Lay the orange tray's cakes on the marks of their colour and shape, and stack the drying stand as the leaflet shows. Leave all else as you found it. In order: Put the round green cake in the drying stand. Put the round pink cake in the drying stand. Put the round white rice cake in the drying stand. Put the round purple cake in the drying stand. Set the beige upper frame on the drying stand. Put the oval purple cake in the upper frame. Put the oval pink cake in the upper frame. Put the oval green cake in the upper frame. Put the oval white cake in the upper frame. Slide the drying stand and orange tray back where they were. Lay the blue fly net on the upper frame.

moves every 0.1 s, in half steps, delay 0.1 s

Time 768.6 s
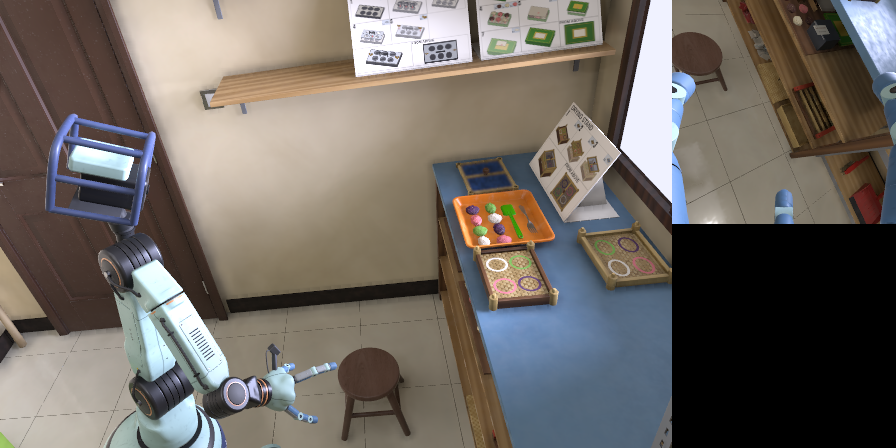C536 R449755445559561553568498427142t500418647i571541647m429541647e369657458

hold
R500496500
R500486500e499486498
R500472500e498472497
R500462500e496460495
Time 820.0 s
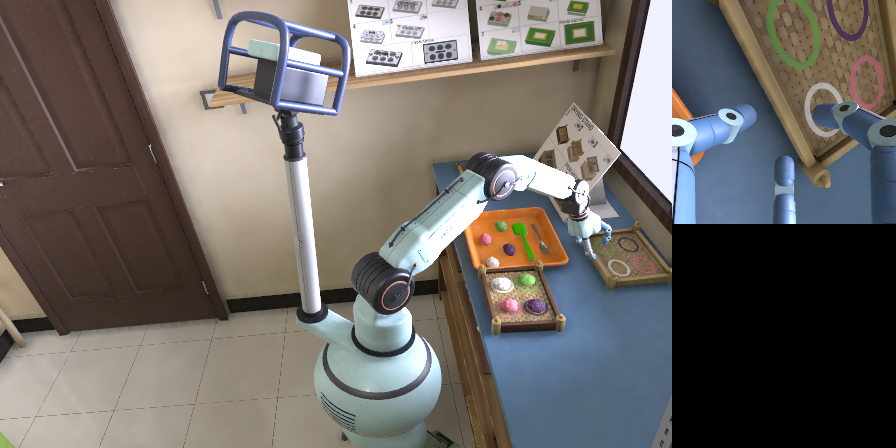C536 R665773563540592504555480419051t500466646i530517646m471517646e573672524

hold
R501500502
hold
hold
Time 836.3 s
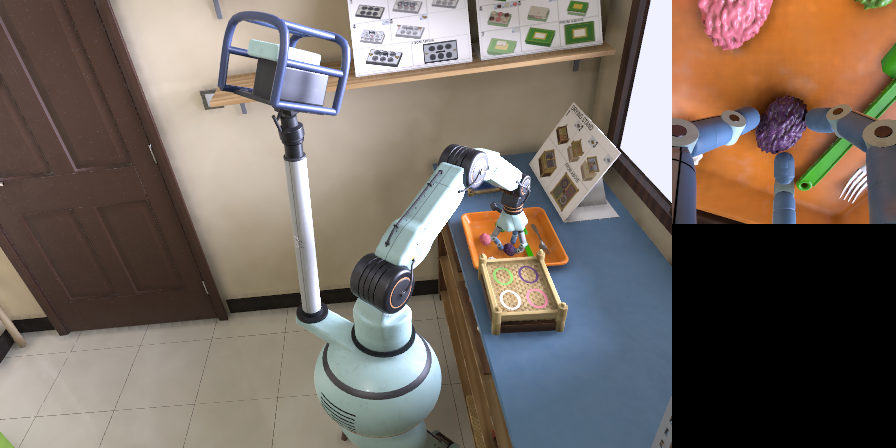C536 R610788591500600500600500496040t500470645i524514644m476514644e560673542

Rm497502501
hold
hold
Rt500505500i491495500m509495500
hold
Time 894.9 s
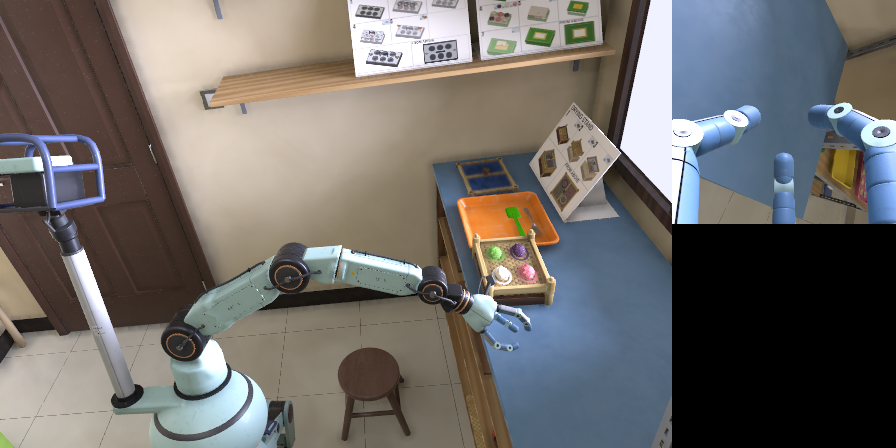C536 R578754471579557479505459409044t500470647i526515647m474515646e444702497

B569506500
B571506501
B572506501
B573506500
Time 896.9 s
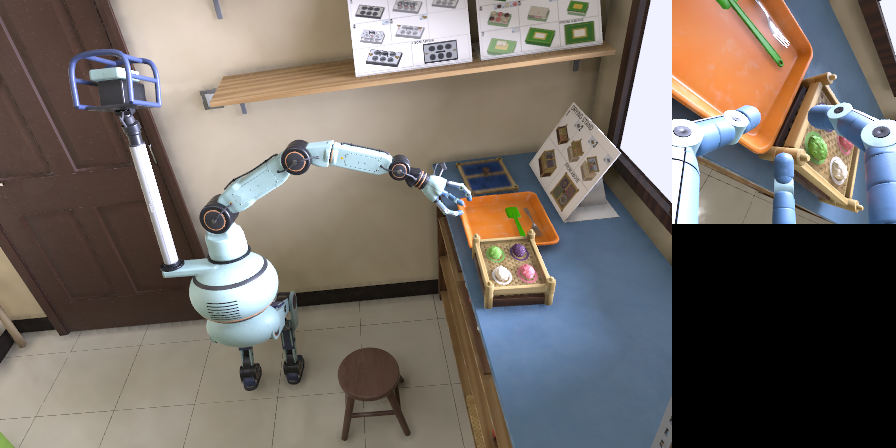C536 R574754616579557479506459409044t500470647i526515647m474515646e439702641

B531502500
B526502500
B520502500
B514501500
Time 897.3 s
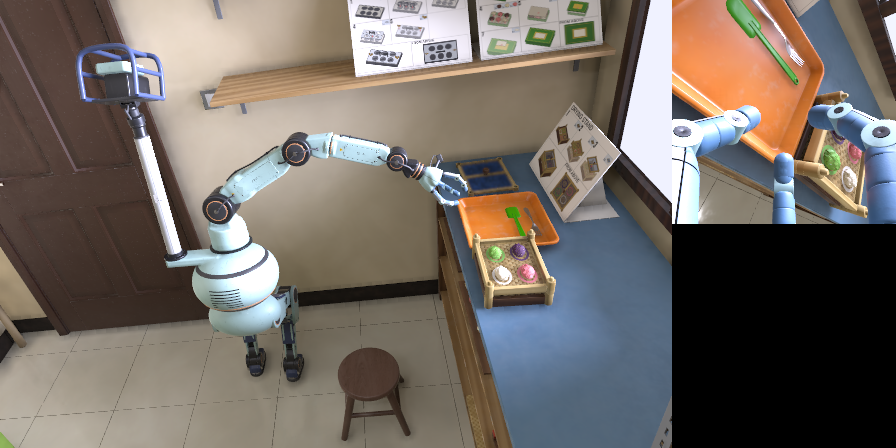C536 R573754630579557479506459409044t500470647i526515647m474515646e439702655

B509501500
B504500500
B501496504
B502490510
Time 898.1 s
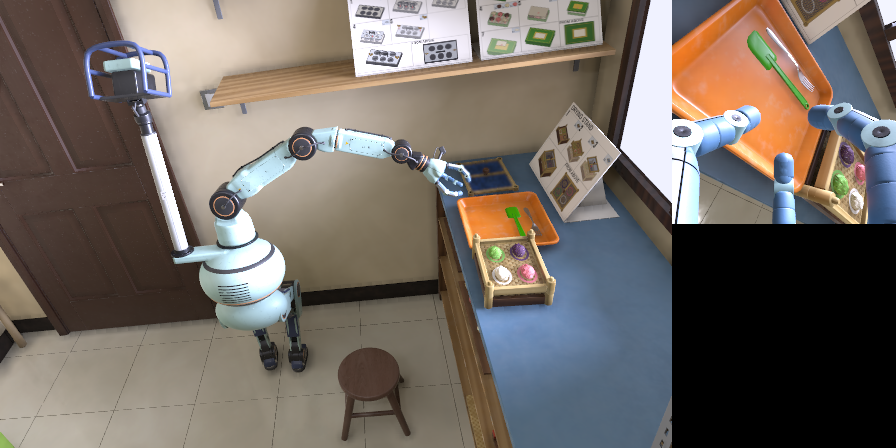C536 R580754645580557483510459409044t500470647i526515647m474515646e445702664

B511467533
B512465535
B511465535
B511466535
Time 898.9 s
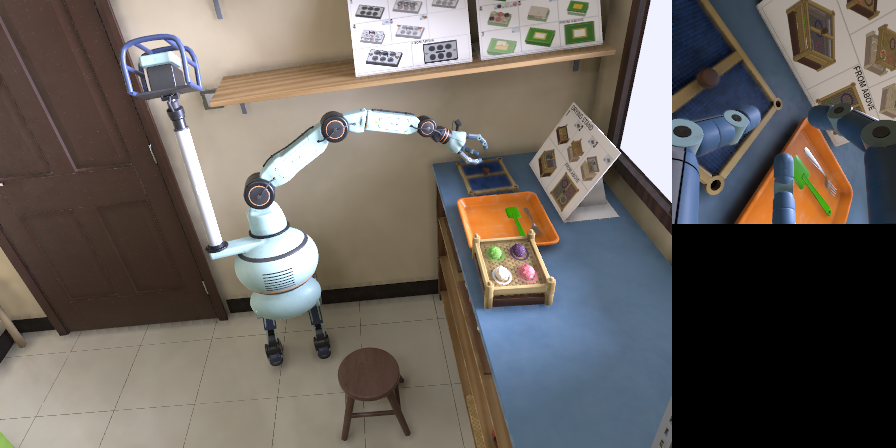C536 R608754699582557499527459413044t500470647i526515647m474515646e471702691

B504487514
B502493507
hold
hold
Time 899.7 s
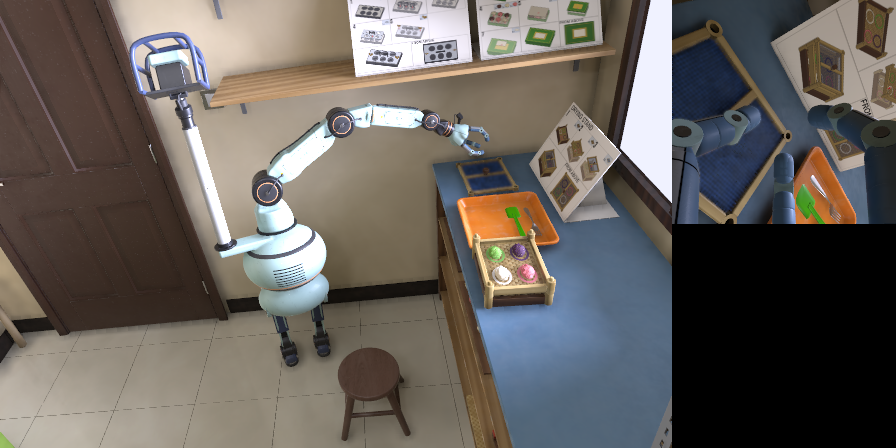C536 R612754711582557502531459414044t500470647i526515647m474515646e476702697

R500504500
R501522502
R504544502
R507562502500502500500
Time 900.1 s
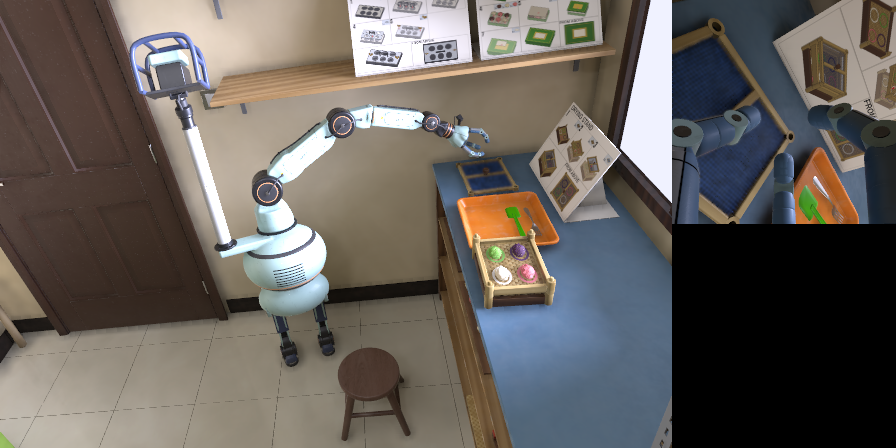C536 R612757711582557503531459414044t500470647i526515647m474515646e476703698

R508570504
R505560504
R502546503
R501524502
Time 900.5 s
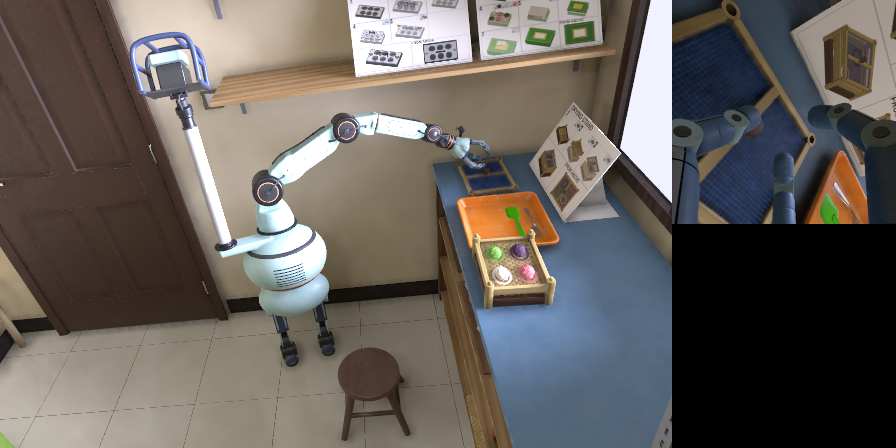C536 R614770712582557502530459414044t500470647i526515647m474515646e479709699

hold
hold
hold
R506514501
R513530500
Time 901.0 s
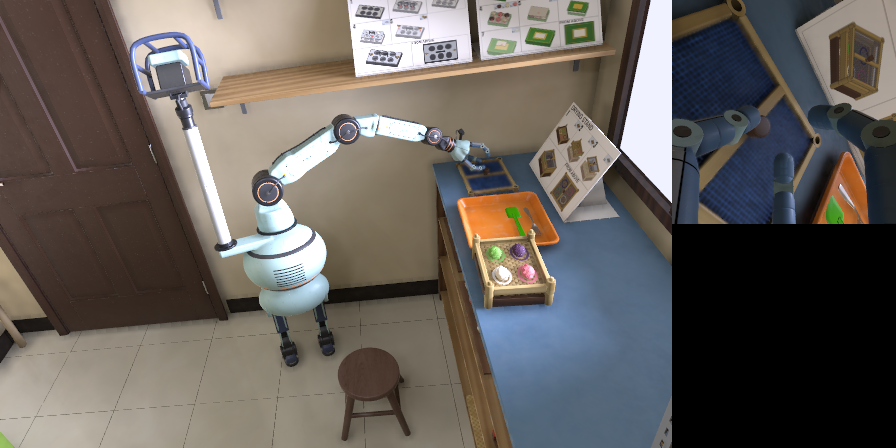C536 R614772712582557502530459414044t500470647i526515647m474515646e480710699

R513540500
R510540500
R504536499
R502532499
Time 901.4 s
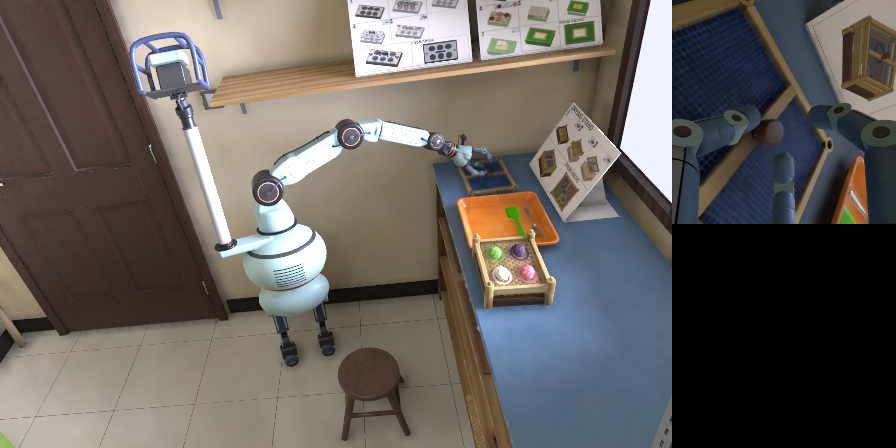C536 R616780712582557502530459414044t500470647i526515647m474515646e483717699

R500522500
R500514500
R500510500
hold
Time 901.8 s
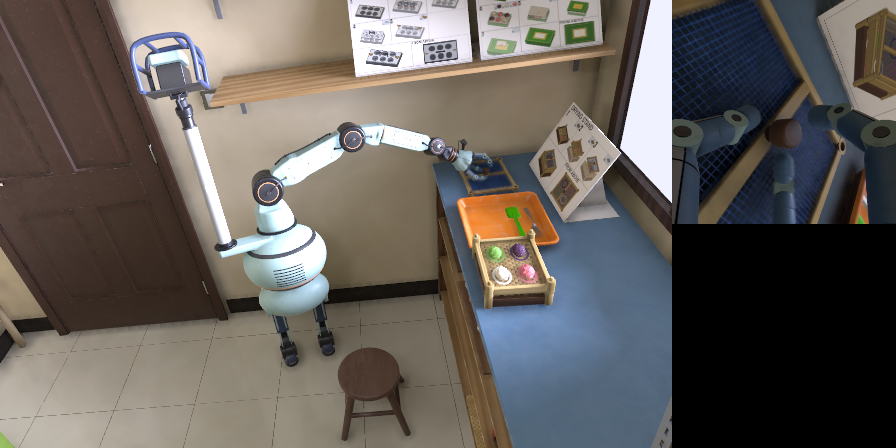C536 R616785712582557502530459414044t500470647i526515647m474515646e484719699

R500504497498502501500t500499500
R500504497
hold
Rt500504500i495497499m504498500
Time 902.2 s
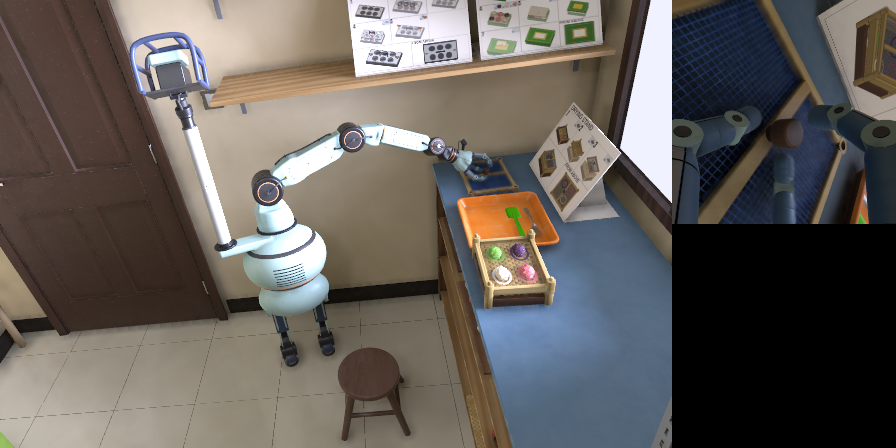C536 R616785712582557501530459414044t500471646i526515647m474515646e484720699

hold
Rt500504500m504498500
Rt500504500i496498500m504498500
Rt500504500i496498500m504498500
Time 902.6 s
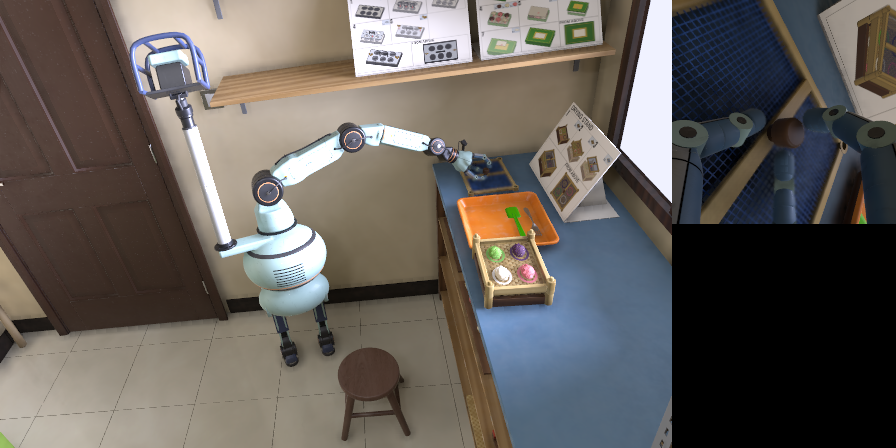C536 R616785712582557501530459414035t500475646i522513646m477513646e484720699

Rt500504500m504498500
Rt500504500i501500500m504497500
Rt500504500i501501500m504497500
Rt500504500m504497500
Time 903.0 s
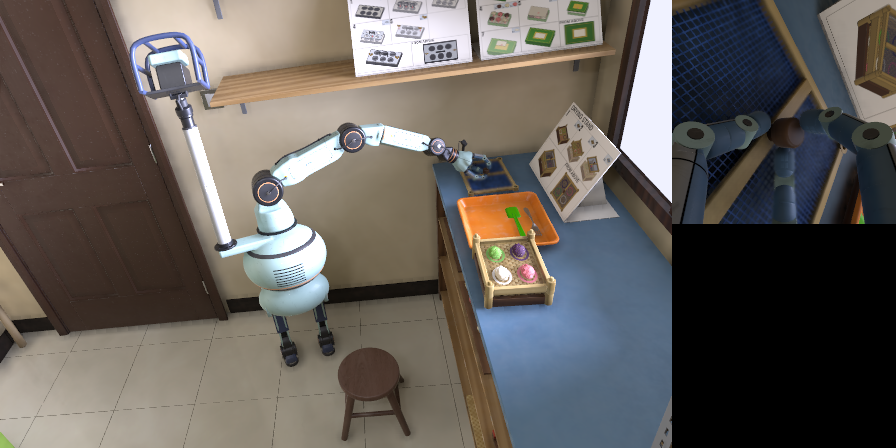C536 R616785712582557501530459414027t500480646i520512647m481511646e484720699

Rt500504500m504498500
Rt500499500m504498500
Rt500502499i497498499m503498498
Rt500505498i492495497m507496496
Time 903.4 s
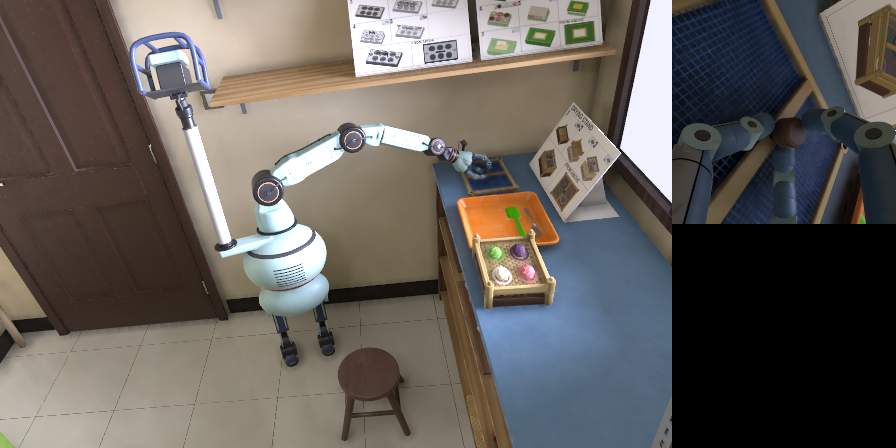C536 R616785712582558501530459414024t500482647i521513647m485509647e484720699

Rt500509496i488493495m510494494
Rt500509496m511494494
hold
Rm510495495
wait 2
R498484501
R497464500
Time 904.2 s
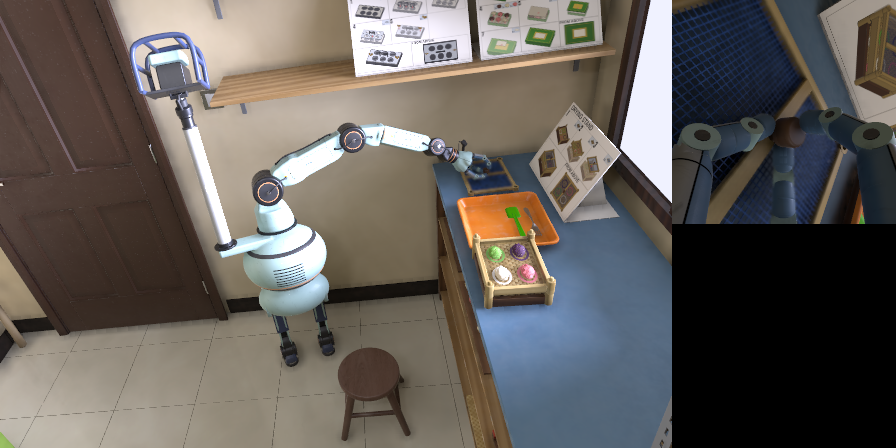C536 R616785712582557501530459414021t500483646i520512646m486507646e484720699

R494442499
R493426500t500508496m511495494
R490414500t500509496i490494495m512494493
R492402499t500510495i488493494m514493492
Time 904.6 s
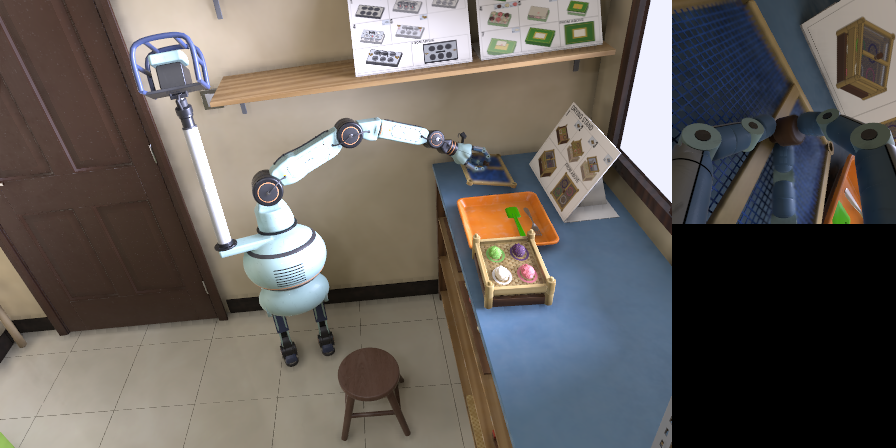C536 R615774712582557501530459414019t500484646i518511645m486507646e482714699

R493408500t500511495
R494420502m514493492
R496438501i488492494
R497456500
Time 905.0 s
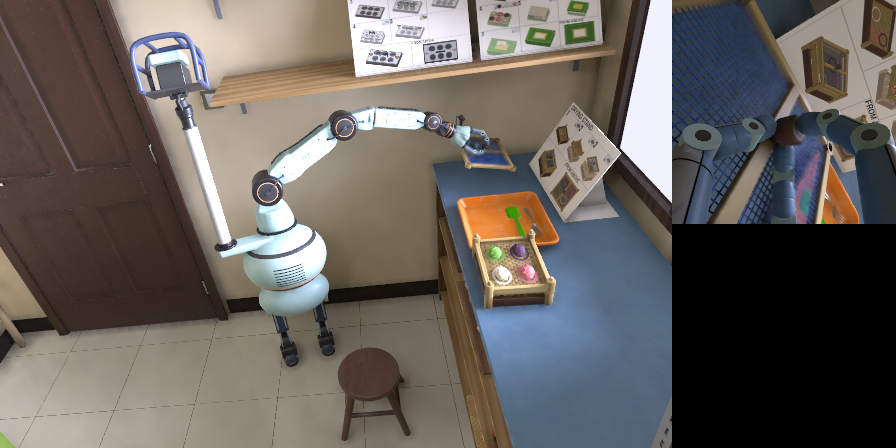C536 R614755712582557501530459414018t500485645i517511645m487507645e478705698

R497474500
hold
hold
hold
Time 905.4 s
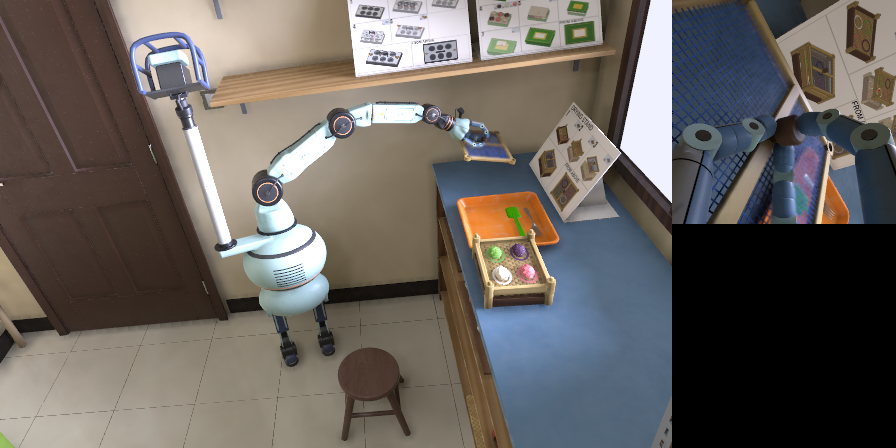C536 R613749712582558501530459414018t500485645i517511645m487507645e477703698

R506502495500506493500
R510502490498512487500
R511504492496514485500
R510504493496514485500
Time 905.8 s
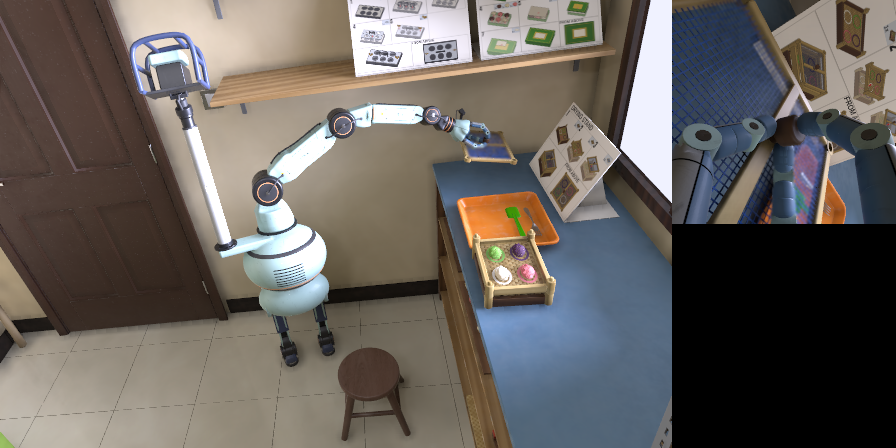C536 R615749711585553496523456413018t500485645i517511645m487507645e477703698

R511502492496514485500
R511502492496514485500
R513502490496514485500
R511502492496512485500
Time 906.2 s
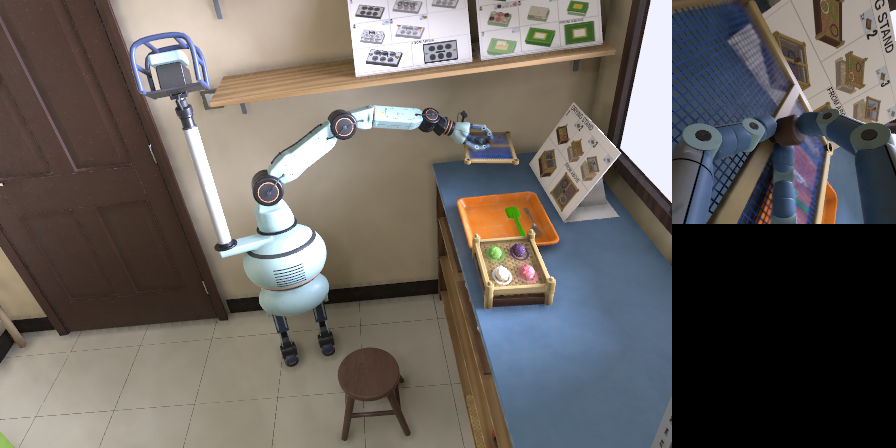C536 R617750709589543486509452413018t500485645i517511645m487507645e477706701

R508500497497508490500
hold
hold
hold
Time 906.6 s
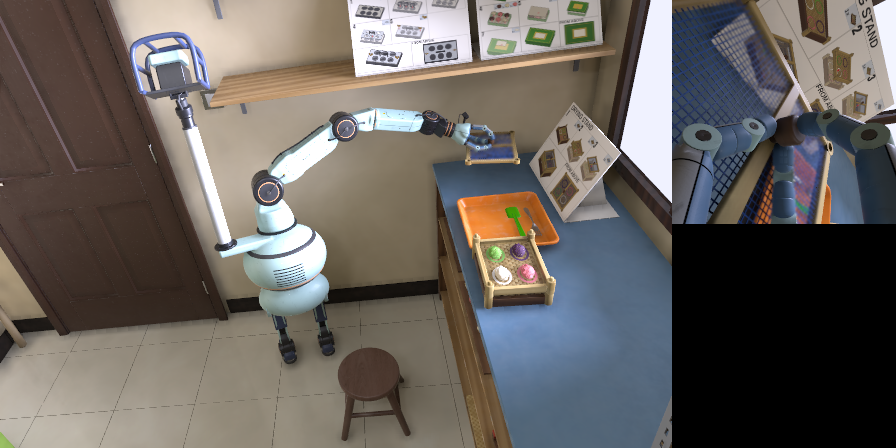C536 R619750708591538481502451413018t500485645i517511645m487507645e478709702

B499502500
B498506500
B497513501
B495520501
R496496498 B493525501
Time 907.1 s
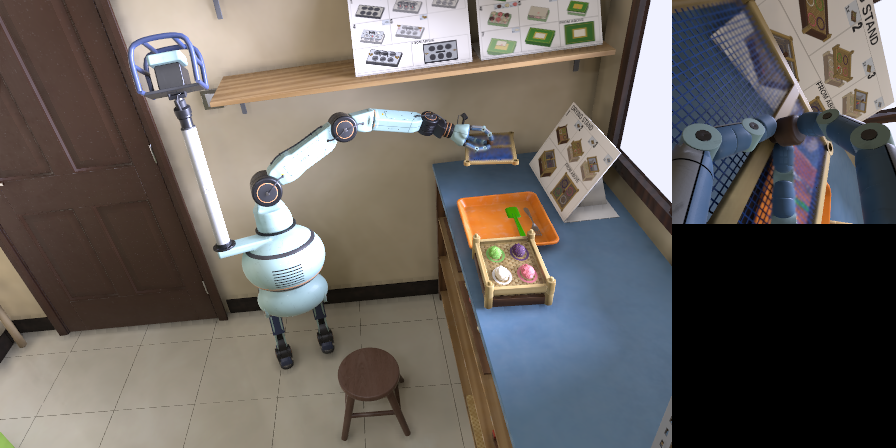C536 R617750707590538481502451413018t500485645i517511645m487507645e476709701

B491530502
B491533502
B491534502
Rt499511495m513492493 B491533502
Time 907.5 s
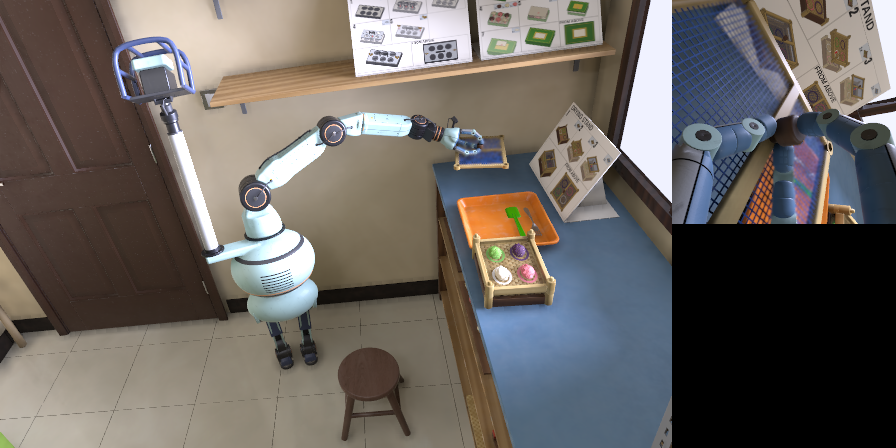C536 R605750701591538481503451413018t500485645i517511645m487507645e465709695

B491532502
B492529501
B493524501
B494519501
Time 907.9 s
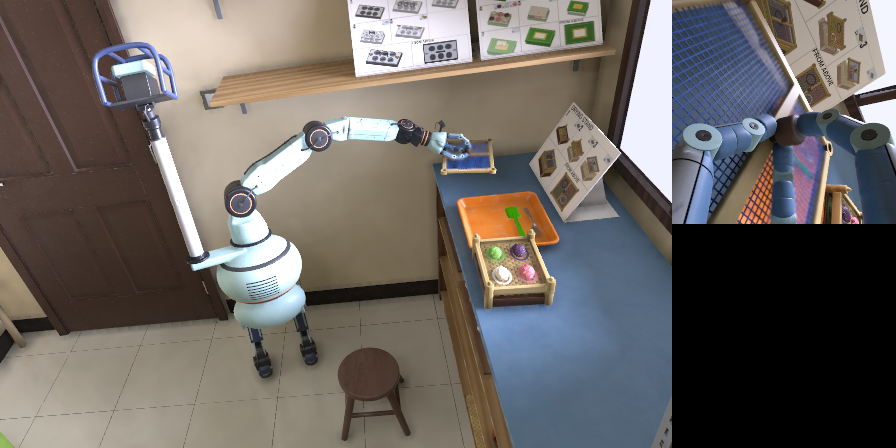C536 R592750695591538482503451413018t500485646i517511645m486507646e452709688

Rt499511495i488493494 B496513501
Rt499511494 B498506500
B497502500
B492502501
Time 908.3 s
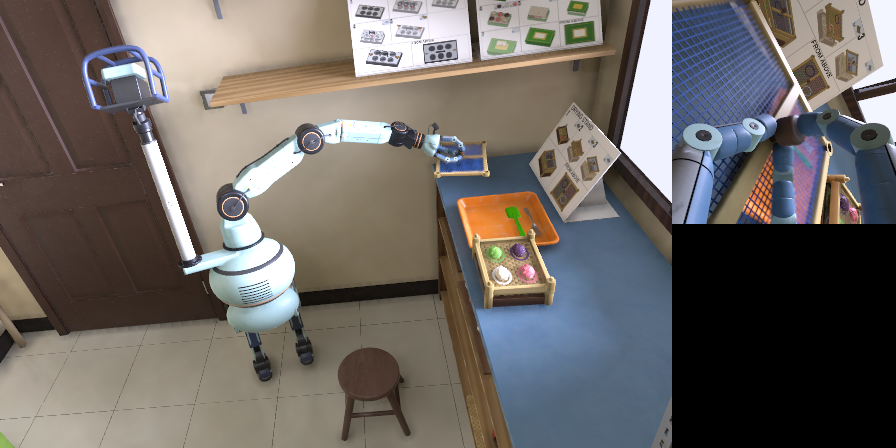C536 R586750692591538482503451413018t500485646i517511645m486507646e446709685

B483505501
Rt499511495i488492494m514493492 B474508501
Rt499511495 B467511502
Rt499511495 B460513502
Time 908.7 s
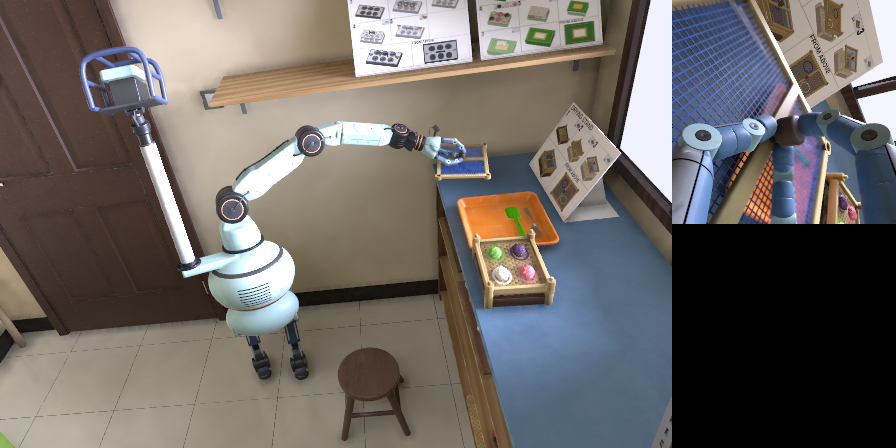C536 R586750686591538482503451413018t500485645i517511645m486507646e446709679

Rt499511494i489492494 B454515502
Rt499511494 B447517503
Rt499511494 B442518503
Rt499511495 B439519503
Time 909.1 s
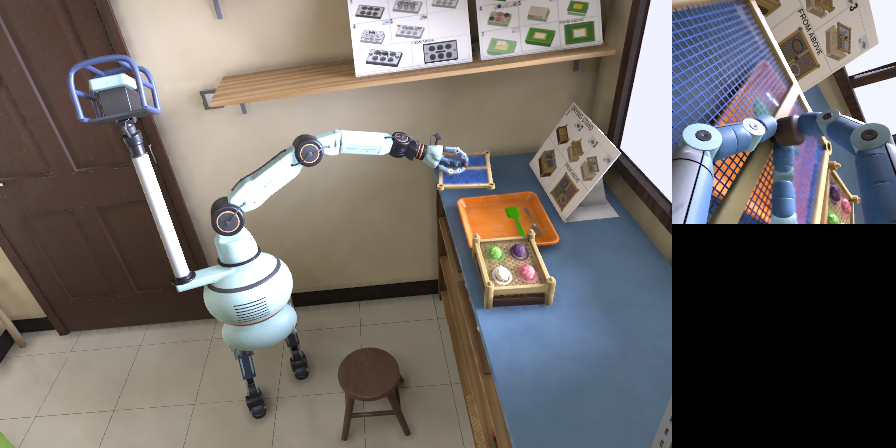C536 R585750668591538483504450413018t500485645i517511645m487507646e445709659

Rt499511495 B437520503
Rt499511495 B434520504
Rt498511494m514493492 B432521504
Rt498511494 B432521504
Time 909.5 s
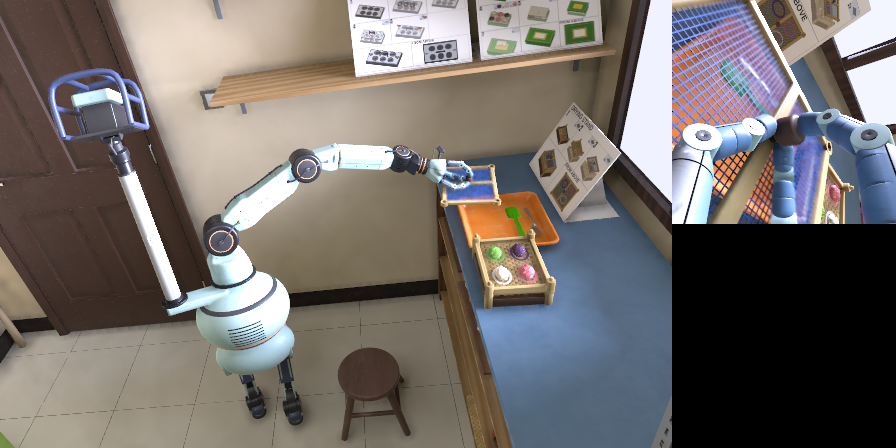C536 R584750641591538484505451413018t500485645i517511645m487507646e444709631

Rt498511494 B432521503
Rt498511494 B435520503
Rt498511495 B438519503
Rt498511495 B441519503
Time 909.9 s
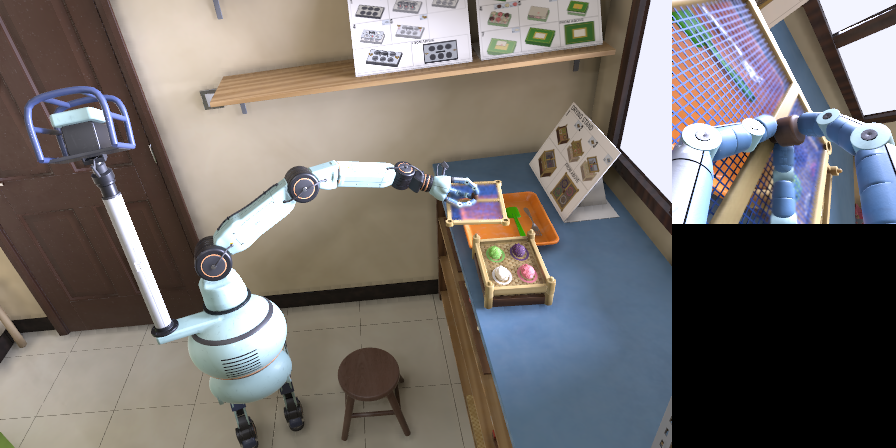C536 R583750612591538485506451413018t500485645i517511645m487507646e443709601

Rt498511495 B445517503
Rt498511494 B451515503
Rt498511494 B457513502
Rt498511494 B464511502
